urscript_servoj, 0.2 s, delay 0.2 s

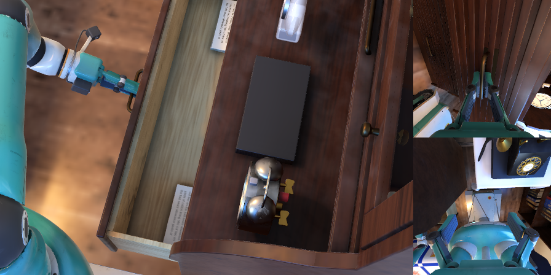R joints -36 31 89 -17 73 43, 439 8 965, 0 0 -100, 0 -100 0, 96. L joints 108 70 78 70 77 -80, 115 597 565, 92 0 -38, 38 1 92, 7. Torso joints 437. Camera 361 126 1717, -6 33 -94, 98 22 2
servoj([-0.6293, 0.5423, 1.5508, -0.2937, 1.2735, 0.7480]) # right
rq_move(0) # right
servoj([1.8929, 1.2263, 1.3686, 1.2212, 1.3497, -1.3893]) # left
rq_move(236) # left
set_torso([0.437])

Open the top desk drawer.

servoj([-0.6292, 0.5408, 1.5528, -0.2938, 1.2723, 0.7481]) # right
servoj([2.0215, 1.2521, 1.2548, 1.1035, 1.4049, -1.3421]) # left
rq_move(254) # left
